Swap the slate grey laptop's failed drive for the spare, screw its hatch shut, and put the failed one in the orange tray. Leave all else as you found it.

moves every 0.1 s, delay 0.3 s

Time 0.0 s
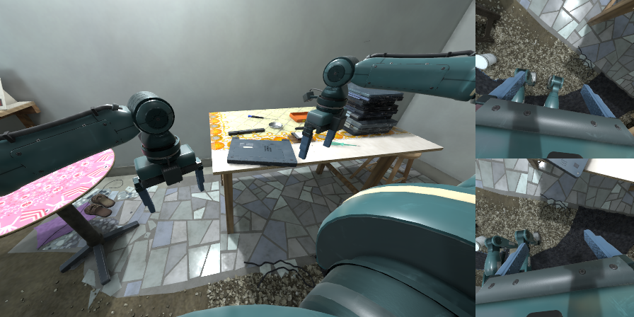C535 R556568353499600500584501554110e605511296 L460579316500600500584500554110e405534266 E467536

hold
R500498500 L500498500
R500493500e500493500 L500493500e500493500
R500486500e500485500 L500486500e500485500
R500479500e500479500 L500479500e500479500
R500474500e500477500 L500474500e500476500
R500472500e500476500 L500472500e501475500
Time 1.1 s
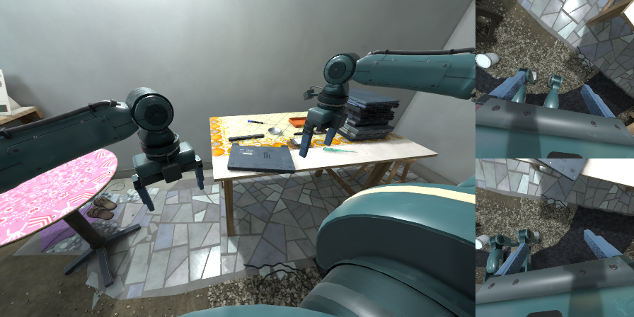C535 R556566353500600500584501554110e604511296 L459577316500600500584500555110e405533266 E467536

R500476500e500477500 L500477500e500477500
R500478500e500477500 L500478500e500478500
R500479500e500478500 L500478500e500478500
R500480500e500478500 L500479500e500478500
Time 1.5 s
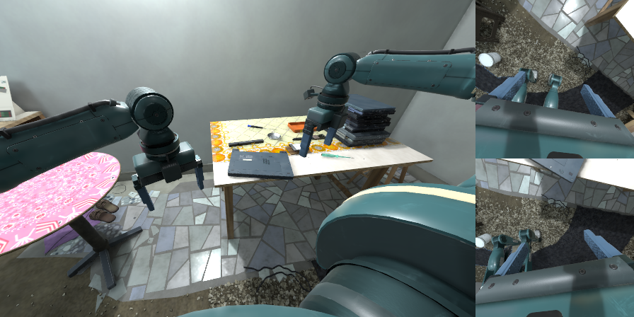C535 R556566353500600500584501554110e604511296 L459577316500600500584500555110e405533266 E467536

R500483500e500479500 L500483500e500480500
R500489500e500485500 L500490500e499486500
hold
hold
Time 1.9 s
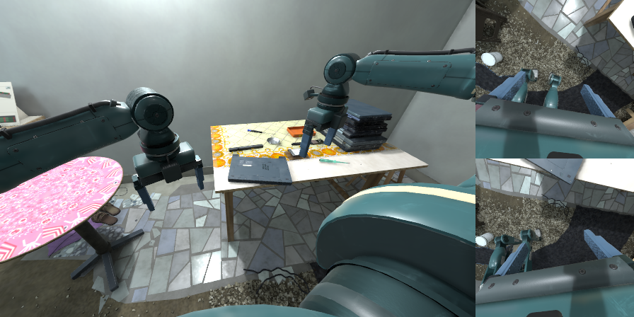C535 R556567353499600500584501554110e604511296 L460578316500600500584500554110e405533266 E467536

hold
hold
hold
R504501495
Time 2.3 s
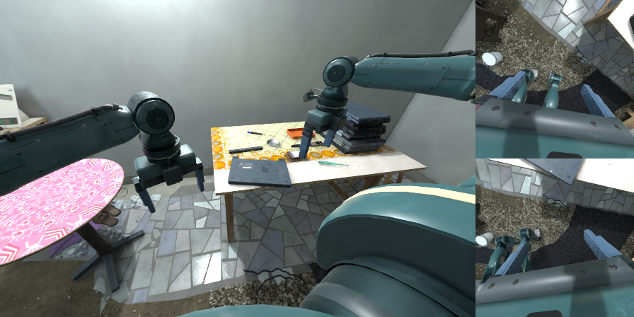C535 R556568353499600500584501554110e605511296 L460578316500600500584500554110e405533266 E467536

R510503490
R518504482
R524506474
R531507468e508484455
R534508464500500499500
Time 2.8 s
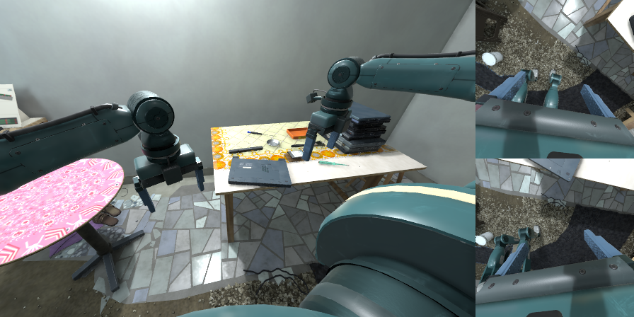C535 R560569349499600500584501554110e607509290 L459578316500600500584500555110e405533265 E467536

R532508466
R529508470 L500500500
R522505478
R514503485
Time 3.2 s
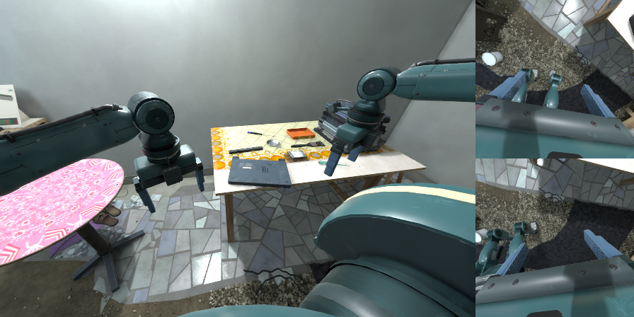C535 R571572337500600500584500554110e609505276 L459579316500600500584500554110e405533266 E467536

R507501493
hold
R500500500
hold
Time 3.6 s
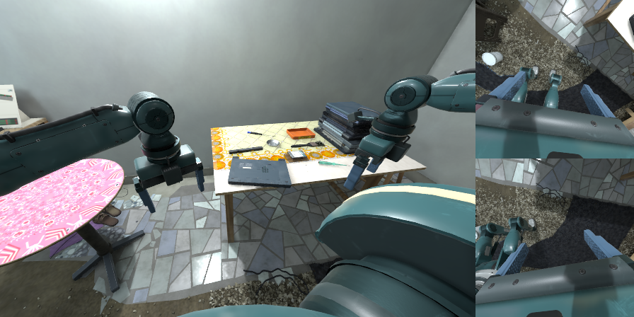C535 R579574329500600500584500554110e610504262 L460579316500600500584500555110e405533266 E467536

E502501
E516512
E538528
E554539
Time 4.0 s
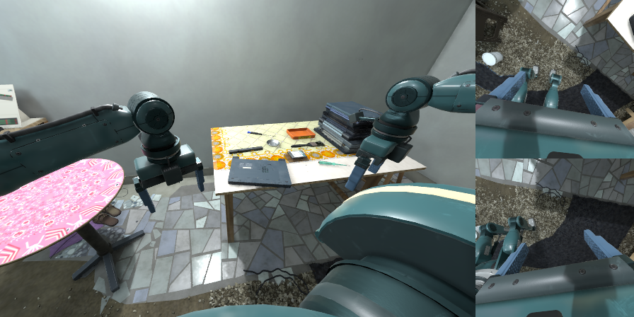C535 R579574328500600500584500554110e610504261 L460579316500600500584500554110e405533266 E467536

E550536
hold
hold
hold
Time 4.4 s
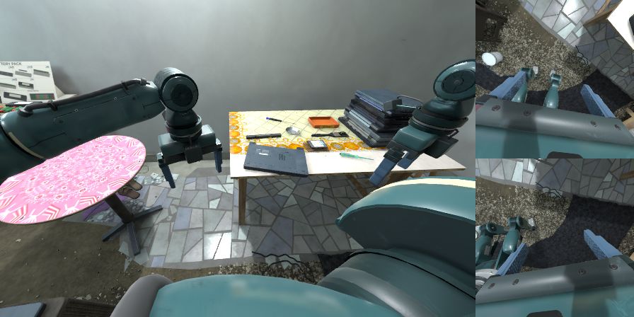C543 R595572314500600500592500539110e614501243 L476576323500600500592500539110e413531282 E477543

hold
hold
hold
hold
hold
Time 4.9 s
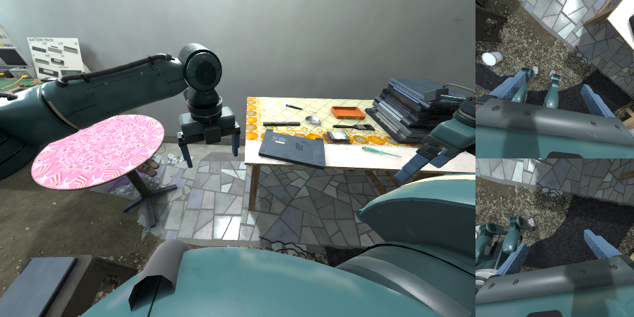C545 R600571309500600500594500534110e615500237 L480575324500600500594500534110e416530287 E480545

B500498502
B499496505
B498493507
B498491509
B498488512
B498486515
B497484517
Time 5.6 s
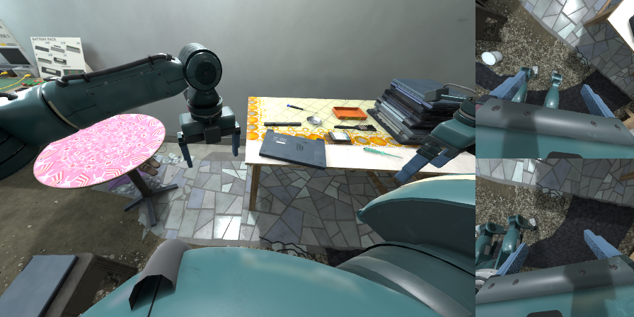C545 R600571309500600500594500534110e615500237 L480575324500600500594500534110e416530287 E480545

B497482518
B496480520
B496477523
B495475526
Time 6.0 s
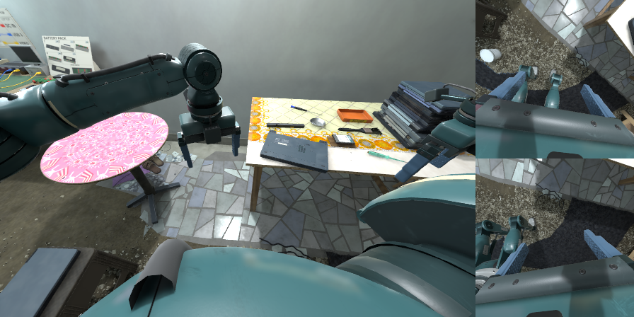C545 R600571309500600500594500534110e615500238 L480575324500600500594500534110e416530286 E480545

B495474528
B495472529
B495470531
B495468532
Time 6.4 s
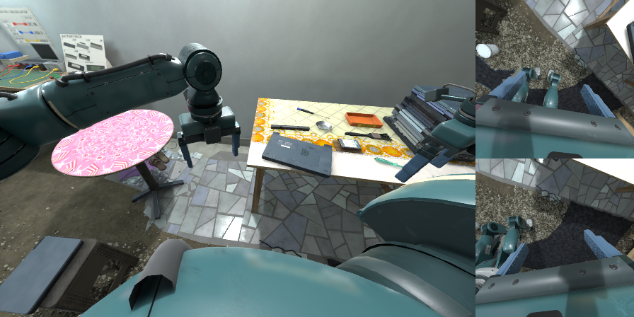C545 R600571309500600500594500534110e615500237 L480575324500600500594500534110e416530287 E480545

B495467534
R500500500 B494466535
B494464537
B494463538
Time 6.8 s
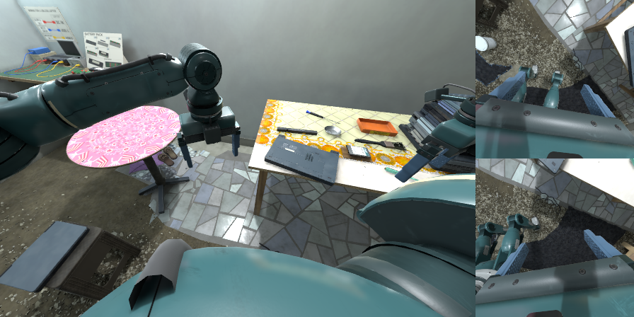C545 R600571309500600500594500534110e614500237 L480575324500600500594500535110e416530287 E480545

B494461540
B493461540
B493460542
B494460542
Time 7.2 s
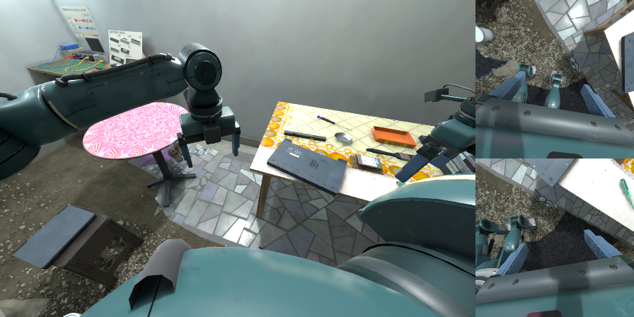C545 R600571309500600500594500534110e615500237 L480575324500600500594500534110e416530287 E480545

B494458543
B493457543
B493457544
B493458544
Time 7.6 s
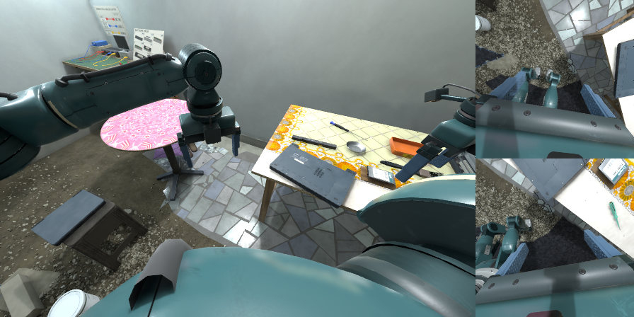C545 R600571309500600500594500534110e617500239 L480575324500600500594500534110e417530286 E480545

B493458544
B493457544
B493458543
B493458544
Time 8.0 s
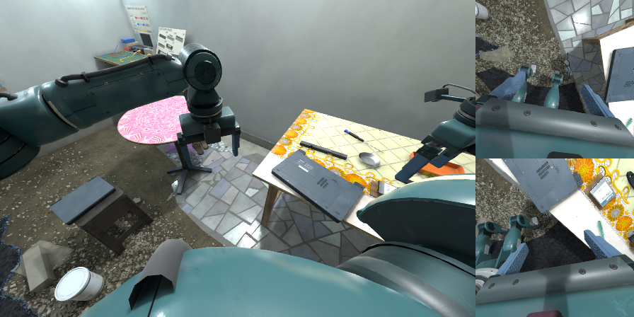C545 R600571309500600500594500534110e614500237 L480575324500600500594500534110e416530287 E480545

B494459543
B494459542
B493460541
B493460541
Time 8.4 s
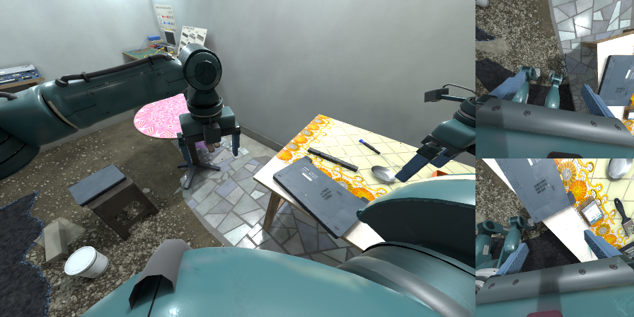C545 R600571309500600500594500534110e614500237 L480575324500600500594500535110e416530287 E480545

B494461540
B494462539
B494464537
B494465536
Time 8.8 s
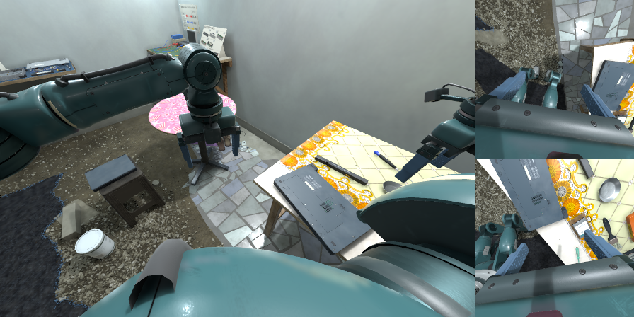C545 R600571309500600500594500534110e616500239 L480575324500600500594500535110e417530286 E480545

B494467534
B495468533
B495470531
B495471530
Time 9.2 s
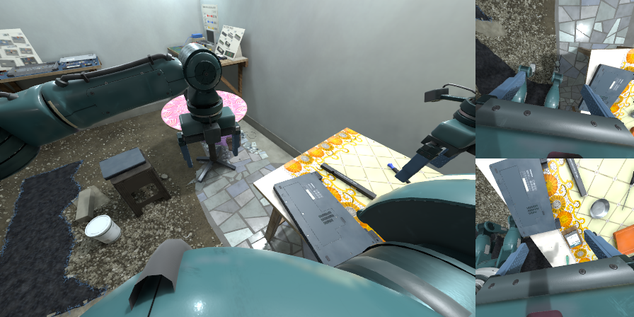C545 R600571309500600500594500534110e614500237 L480575324500600500594500535110e416530287 E480545

B495473528
B496475526
B496478523
B496480521
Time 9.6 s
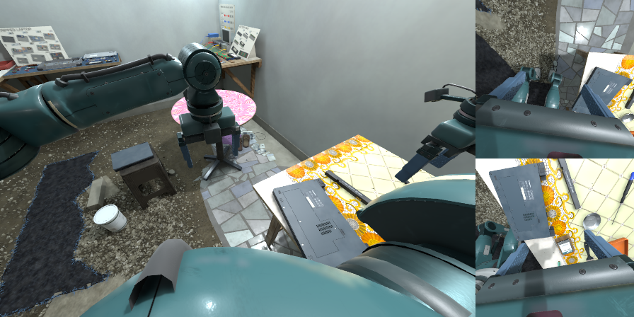C545 R600571309500600500594500534110e616500238 L480575324500600500594500535110e416530286 E480545

B496481519
B497483517
B497486515
B498489512
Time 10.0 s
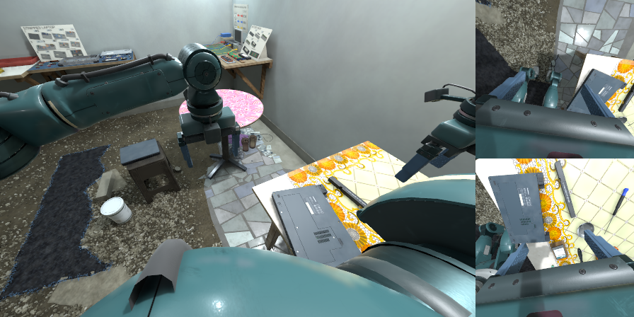C545 R600571309500600500594500534110e615500237 L480575324500600500594500535110e416530287 E480545

B498491510
B499492508
B499495505
hold
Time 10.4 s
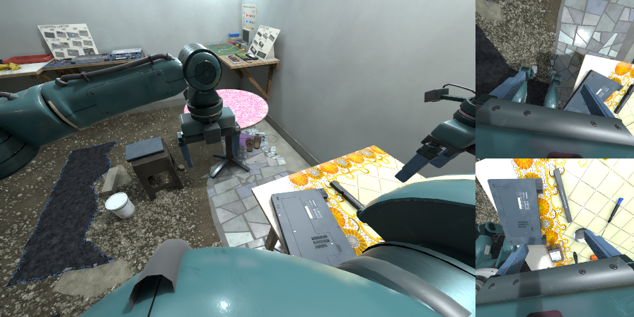C545 R600571309500600500594500534110e615500238 L480575324500600500594500535110e416530287 E480545

hold
hold
hold
R501501500
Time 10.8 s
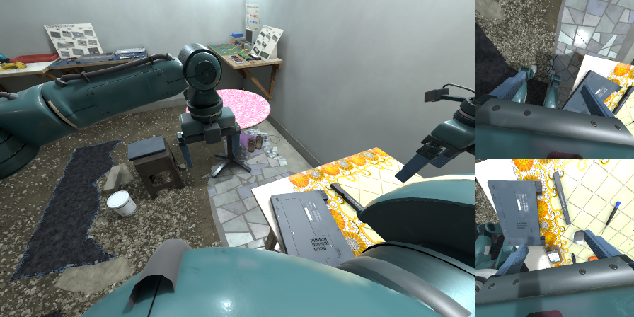C545 R600571309500600500594500534110e614500237 L480575324500600500594500535110e416530287 E480545

R507504499501501500500
R516510499503503500485
R529518499505505501500
R540525499507507501460
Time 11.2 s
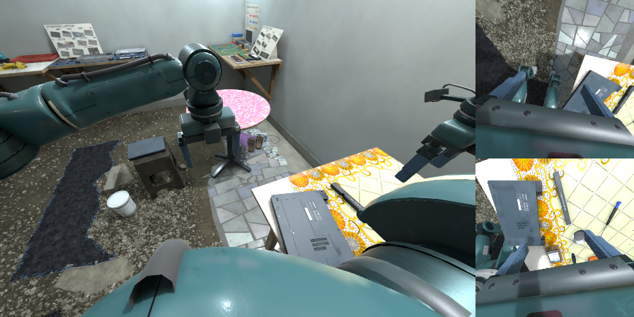C545 R600571309500600500594500534110e615500237 L480575324500600500594500535110e416530287 E480545

R548530498508509501460
R551532498509509501460
R552533498509509501466
R552533498509510500500
